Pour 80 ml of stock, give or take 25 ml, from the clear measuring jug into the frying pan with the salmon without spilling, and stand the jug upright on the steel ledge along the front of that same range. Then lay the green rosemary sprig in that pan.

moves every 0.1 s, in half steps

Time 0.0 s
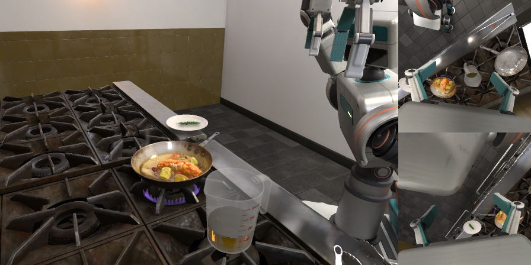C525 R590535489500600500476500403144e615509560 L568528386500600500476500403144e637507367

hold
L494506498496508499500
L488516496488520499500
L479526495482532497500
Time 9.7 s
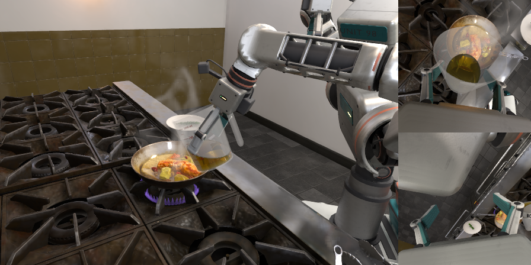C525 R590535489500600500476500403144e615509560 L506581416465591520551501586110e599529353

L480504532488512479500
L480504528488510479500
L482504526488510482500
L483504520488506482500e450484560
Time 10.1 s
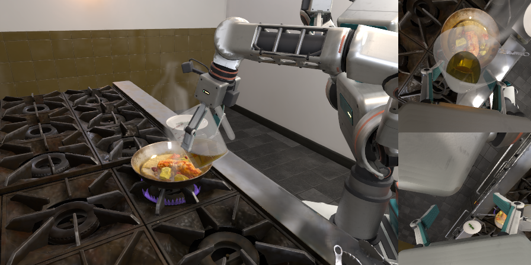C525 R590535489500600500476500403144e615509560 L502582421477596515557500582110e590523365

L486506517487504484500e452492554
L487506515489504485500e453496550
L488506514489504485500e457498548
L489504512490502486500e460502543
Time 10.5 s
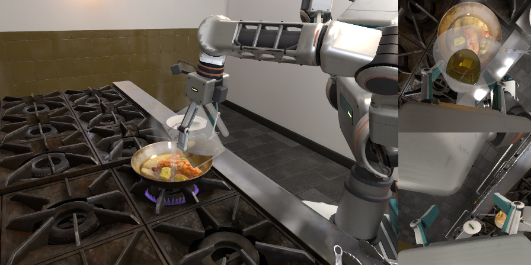C525 R590535489500600500476500403144e615508560 L500584424487599509559500581110e582522374

L490504510490500486500e462504544
L490504510489500488500e464506541
L491504509491500489500
hold
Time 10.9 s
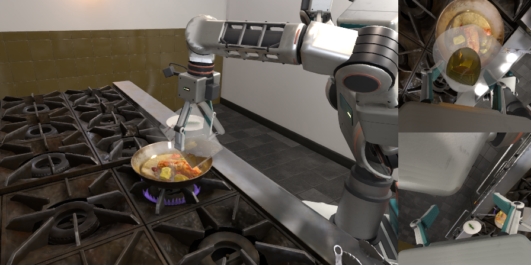C525 R590535489500600500476500403144e615509560 L498585425495600504559500581110e576523380

hold
L500498500
hold
hold
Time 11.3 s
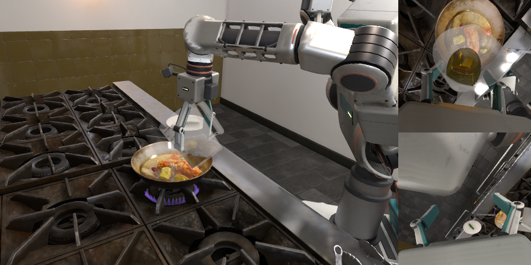C525 R590535489500600500476500403144e615509560 L498585426495600503559500581110e575523382

hold
hold
L500496500498500499500
hold
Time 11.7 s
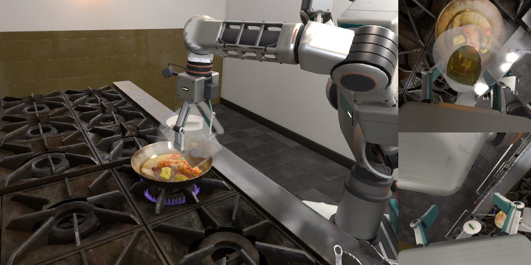C525 R590535489500600500476500403144e615509560 L498585426495600503559500581110e575523382

hold
hold
hold
hold
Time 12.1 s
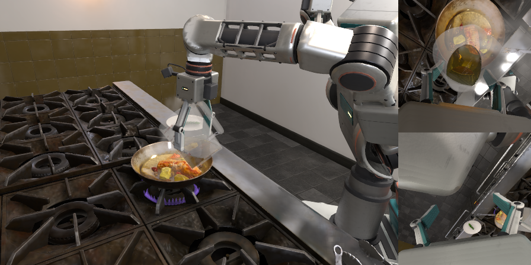C525 R590535489500600500476500403144e615509560 L498585426496600503559500581110e575523383

hold
hold
hold
hold
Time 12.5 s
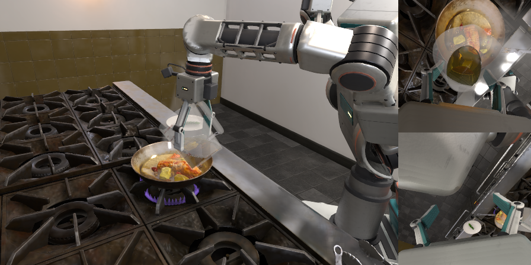C525 R590535489500600500476500403144e615509560 L498585426496600503559500581110e575523383

hold
hold
hold
hold
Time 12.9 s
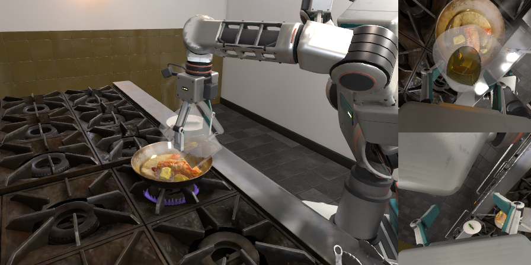C525 R590535489500600500476500403144e615509560 L498585426496600503559500581110e575523383

hold
hold
hold
hold
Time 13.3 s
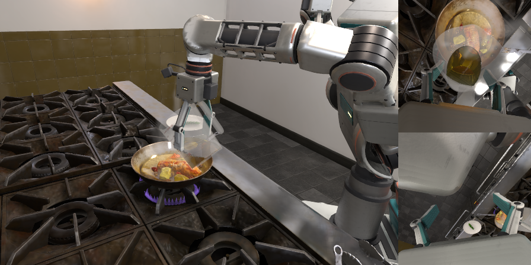C525 R590535489500600500476500403144e615509560 L498585426496600503559500581110e575523383

hold
hold
hold
hold
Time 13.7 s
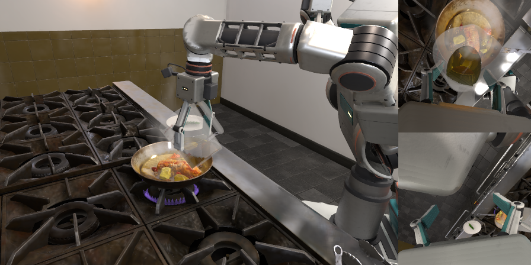C525 R590535489500600500476500403144e615509560 L498585426496600503559500581110e575523383

hold
hold
L500498497500510497500e492510497
L498498496498520496500e481518499
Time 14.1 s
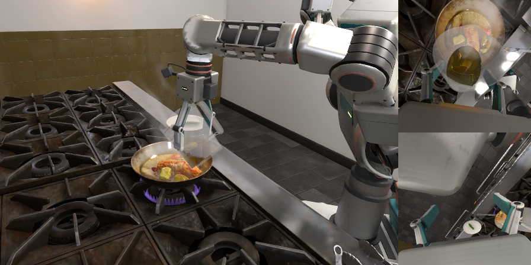C525 R590535489500600500476500403144e615509560 L498585425496600503561500579110e574523382

L495500494496528495500e476524500
L495500494495530494500e478522504
L495498494493530495500e475520507
L495496497493530495500e480518508
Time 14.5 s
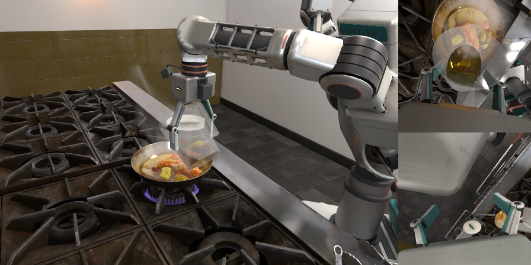C525 R590535489500600500476500403144e615509560 L497585424500600500574500568110e571527382

L493498495493528495500e479518510
L493500495495526494500e480518511
L494502498492522494500e482514515
L496502499492520494500
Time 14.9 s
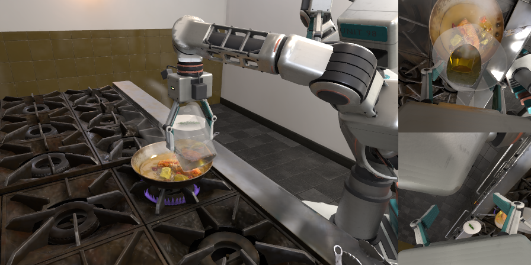C525 R590535489500600500476500403144e615509560 L496586424503600496583500556110e567530384

L496500502492516494500
L496502502490514493500e482508526
L495504504489510495500
L494504505489508495500e482518519
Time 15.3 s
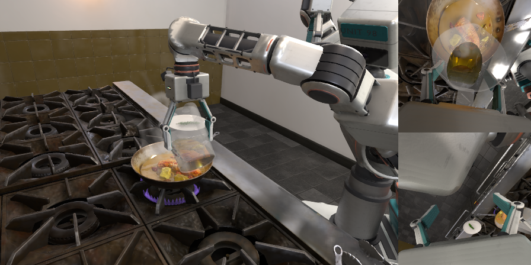C525 R590535489500600500476500403144e615508560 L495587424506599490587500549110e564531388

L497502505491506496500e477522516
L497500505492504494500e479528512
L498500503492502494500e476530513
L497502505493502495500e479530510
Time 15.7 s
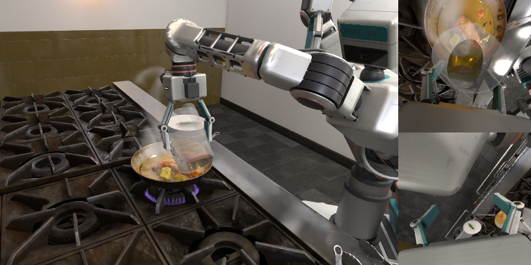C525 R590535489500600500476500403144e615509560 L494587425508599485588500547110e561535390

L498500506492500497500e480530508
L498500506492500497500e479532509
Le477530508
L497500505495500497500e481530513
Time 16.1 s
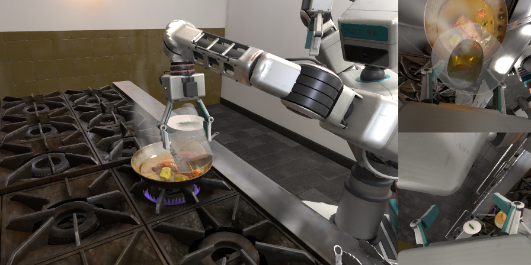C525 R590535489500600500476500403144e615508560 L494588426509598482588500547110e557541392

Le483524510
L499498504497500498500e488518511
L500496503497500498500e490520508
L502496504497500498500e488526506
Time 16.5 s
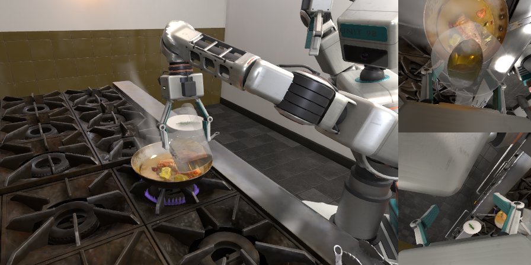C525 R591535489500600500476500403144e615508560 L494588426511597480588500547110e554545393

L500500503e489524505
Le495512504
hold
hold
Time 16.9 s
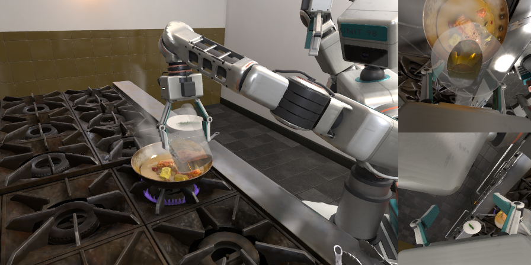C525 R590535489500600500476500403144e615508560 L494588426512597479588499547110e553548394

hold
hold
hold
hold
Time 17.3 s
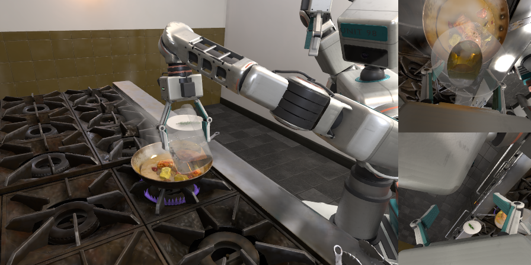C525 R590535489500600500476500403144e615509561 L493588426512597479588499547110e553548394

L503494500
L503496500
hold
hold
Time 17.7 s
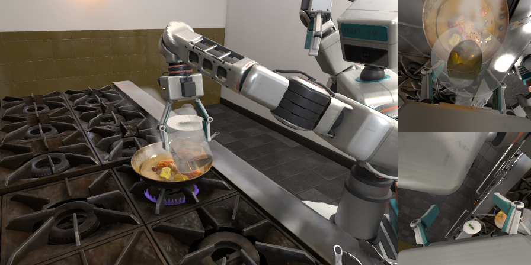C525 R590535489500600500476500403144e615509561 L494588426512597479588500547110e553548393

hold
hold
hold
hold
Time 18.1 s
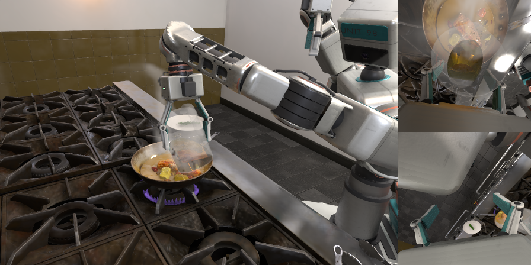C525 R590535489500600500476500403144e615508561 L494588426511597479588500547110e553548393

hold
hold
hold
hold
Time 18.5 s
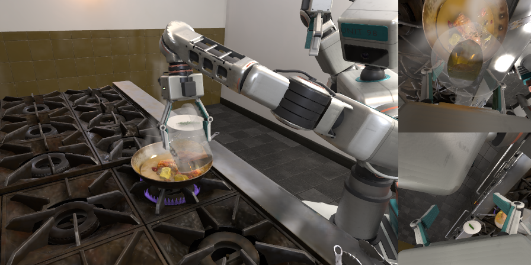C525 R590535489500600500476500403144e615508561 L494588426511597479588500547110e553548393

hold
hold
hold
hold
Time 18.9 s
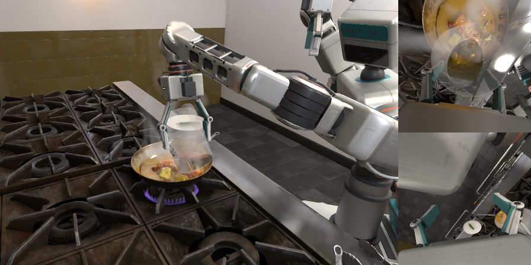C525 R590535489500600500476500403144e615508560 L494588426511597479588500547110e553548393

hold
hold
hold
hold
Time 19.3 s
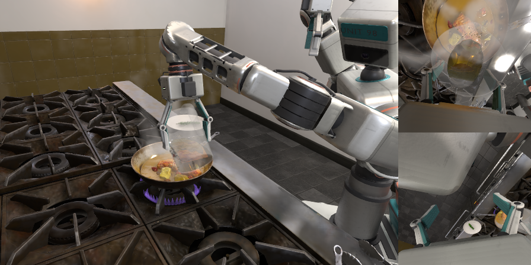C525 R590535489500600500476500403144e615508561 L494588426511597479588500547110e553548393

hold
hold
hold
hold
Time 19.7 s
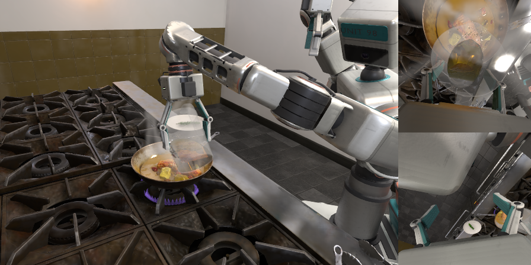C525 R590535489500600500476500403144e615508561 L494588426511597479588500547110e553548393

hold
hold
hold
hold
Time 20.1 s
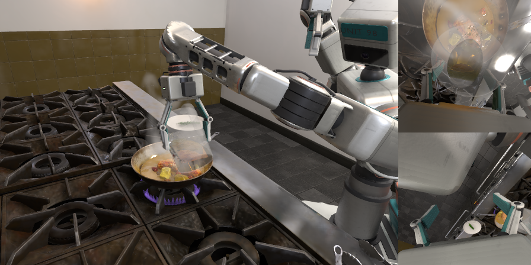C525 R590535489500600500476500403144e615508561 L494588426511597479588500547110e553548393

hold
hold
hold
hold
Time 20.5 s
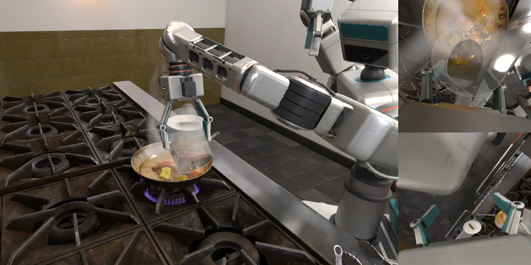C525 R590535489500600500476500403144e615508561 L494588426511597479588500547110e553548393

hold
hold
hold
hold
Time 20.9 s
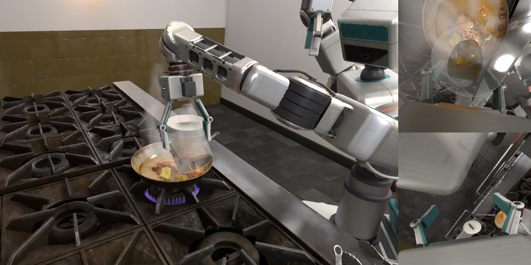C525 R590535489500600500476500403144e615508561 L494588426511597479588500547110e553548393

hold
hold
hold
hold
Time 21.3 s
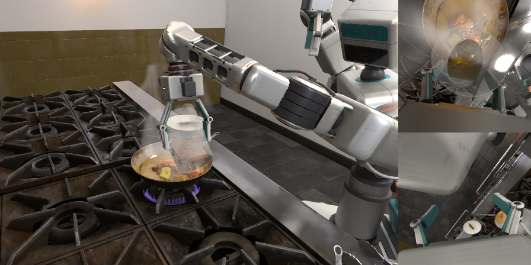C525 R590535489500600500476500403144e615508561 L494588426511597479588500547110e553548393

hold
hold
hold
hold
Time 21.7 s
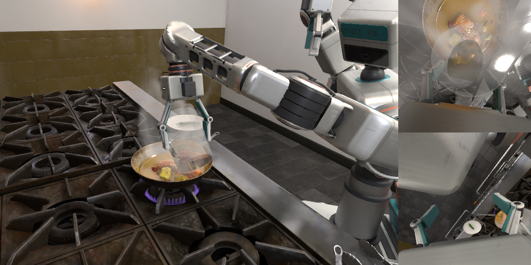C525 R590535489500600500476500403144e615508561 L494588426511597479588500547110e553548393

hold
L501496498502500501500
L502494497505500503500
L505492493508500506500e509506470
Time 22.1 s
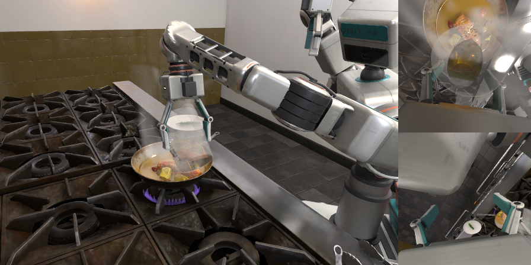C525 R590535489500600500476500403144e615508561 L494588426510598481588500547110e553548392

L506492492513500506500e512504462
L507488490516500509500e516506453
L508488486519500508500e522508444
L509484484522500510500e522510440
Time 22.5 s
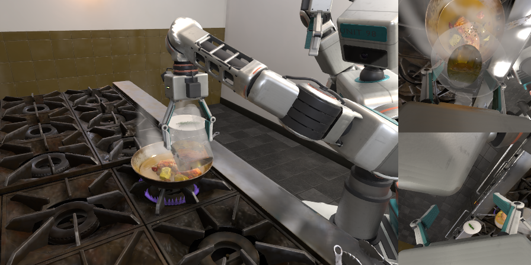C525 R590535490500600500476500403144e615509560 L495587424505599490588500547110e555549385

L510484482522500510500e525512440
L510484485524500512500e528510439
L510486485522500510500e527512443
Le520508461
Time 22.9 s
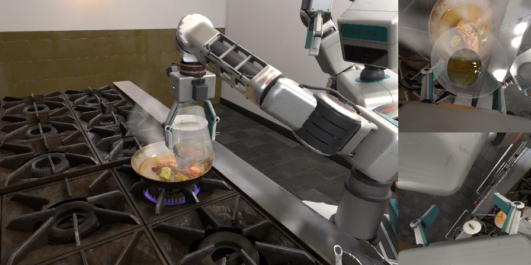C525 R590535489500600500476500403144e615509560 L497584421499600503588500547110e560551375

hold
L501496498502500501500
L500496500
hold
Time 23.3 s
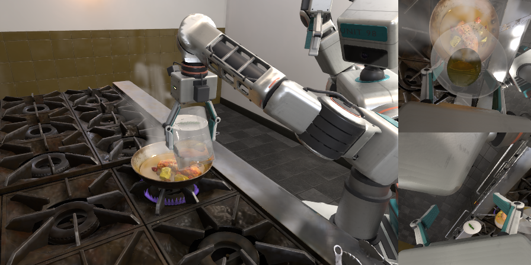C525 R590535489500600500476500403144e615509560 L497584421498600505588500547110e561552372

hold
hold
hold
L510490497509500504500e514506476
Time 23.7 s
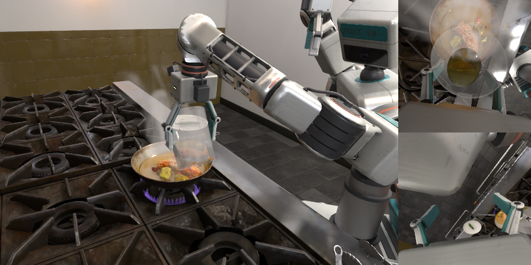C525 R590535489500600500476500403144e615509560 L497584421498600505588500547110e561552372

L519484494519502511500e531514449
L529480493529502515500e542524429
L538482498533504516500e550530422
L546488508533504516500e554534423
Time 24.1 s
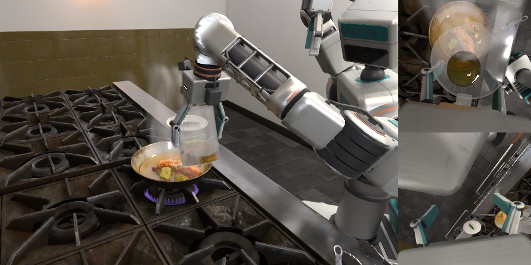C525 R591535489500600500476500403144e615508561 L501582420489597520589500546110e567556362

L553494515533504516500e559542422
L563498525533506516500e560538428
L574502534534506514500e567538429
L580512546531508512500e568538435
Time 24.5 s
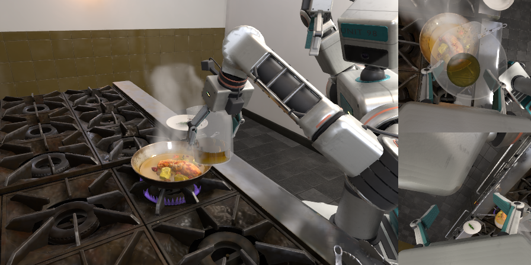C525 R591535489500600500476500403144e615509560 L512582424481590538590501543110e577562350

L583520553529508511500e565536443
L585526560526510508500e559534451
L587530561523510509500e553534459
L582536560520510507500e546530466
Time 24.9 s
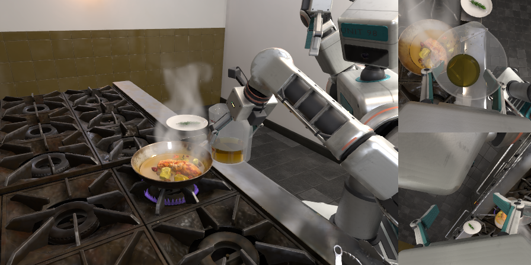C525 R590535489500600500476500403144e615508561 L526587434478583552592500539110e587568341

L573542556518510505500e539526471
L558546546514508505500e535520478
L546550535510506502500
L530552523506504502500
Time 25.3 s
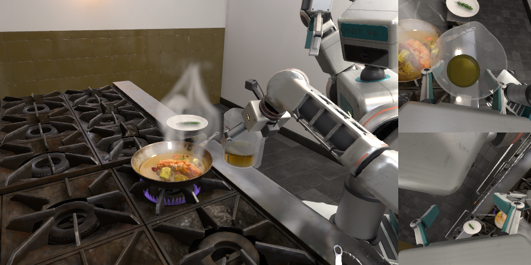C525 R591535489500600500476500403144e615508560 L535595442478578559594500535110e593572337

L518552513
L507548505
L502542501
L500536500
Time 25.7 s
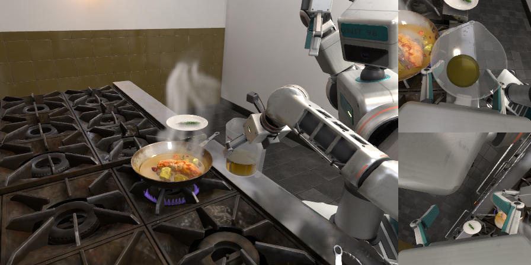C525 R590535489500600500476500403144e615508561 L537603443478577560594500535110e596575336

L500528500
L501516498
hold
L501500498
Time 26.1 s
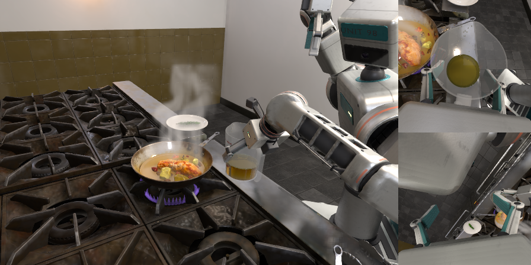C525 R590535489500600500476500403144e615508561 L537606443478577560594500535110e596576335

hold
hold
L500502500502500501526
hold
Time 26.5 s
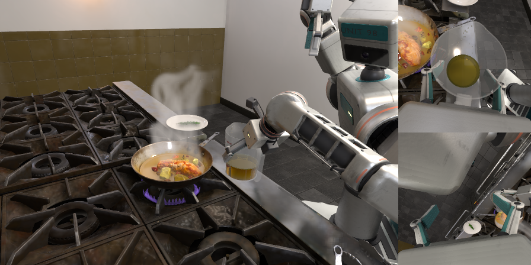C525 R590535490500600500476500403144e615508561 L537606443478577560594500535110e596576335

hold
hold
hold
hold
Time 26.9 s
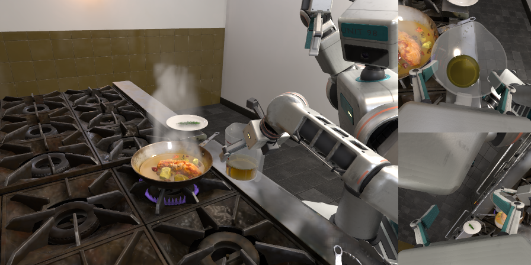C525 R590535489500600500476500403144e615508561 L537606443478577560594500535136e597576335

L501502498506500502500
L502504497520500507500
L505508493532500510500
L505508493540500513500e587552470
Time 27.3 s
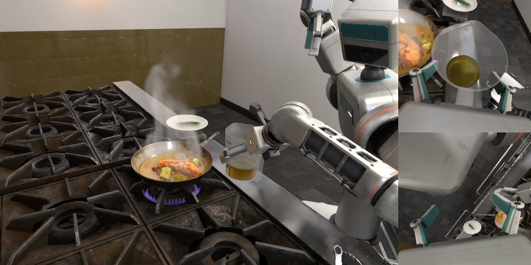C525 R590535489500600500476500403144e615508561 L537607442475569568594500534136e602579333

L506508495543500515500e588556476
L504508498543500515500e581554481
Re501498498 L502508501542500517500e571548486
L498506503539500515500
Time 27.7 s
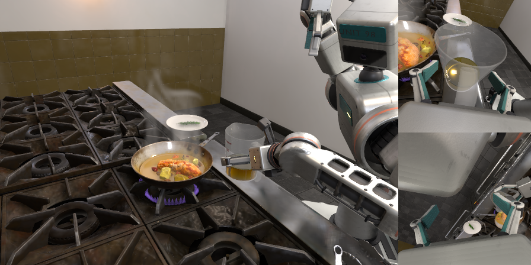C525 R590535489500600500476500403144e615509560 L538609442470548583594500534136e615588329

L498506506534500514500
L495508511528500510500
L493508510518498505500
hold
